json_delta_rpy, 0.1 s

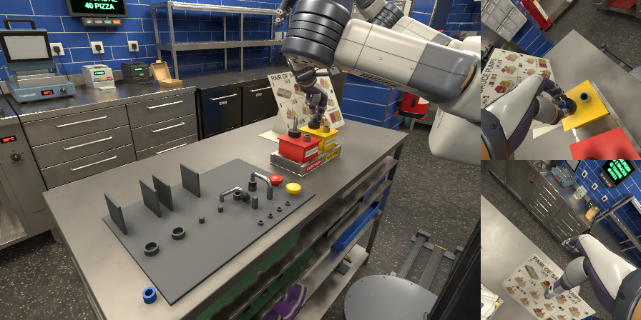R 623 -125 445, 0 0 -100, 100 0 0, 96, tips 15 -12 123, 21 106 124, 4 106 125, -13 107 122, -28 104 102. L 470 -35 145, 1 -1 -100, 19 98 -1, 15, tips 15 -31 125, 24 -61 125, 6 -61 126, -10 -43 57, -21 -41 52. Base. Camera 199 843 421, 50 -74 -45, -83 -56 0

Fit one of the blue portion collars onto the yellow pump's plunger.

{"left": {"position": {"x": 0.0, "y": -0.4, "z": 0.1}, "grip": 0.18, "thumb": {"thumb_x": 0.0, "thumb_y": 2.7, "thumb_z": 0.2}, "index": {"index_x": -0.1, "index_y": -2.3, "index_z": 0.2}, "middle": {"middle_x": 0.3, "middle_y": -2.2, "middle_z": 0.2}}}
